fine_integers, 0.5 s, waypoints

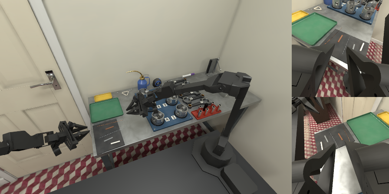R 391 -126 141, 23 78 -58, 97 -21 11, 21. L 373 106 108, 37 -77 -52, -92 -36 -12, 26. Camera -128 -30 695, 71 -27 -65, -36 -93 0
39147,-12585,14146,-18366,-15729,-10461,2106,37262,10620,10819,19309,-14135,11874,2600

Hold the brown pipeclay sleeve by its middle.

45472,-8108,4713,-18788,-17218,-6986,2107,42038,464,4952,19011,-16533,7728,2603
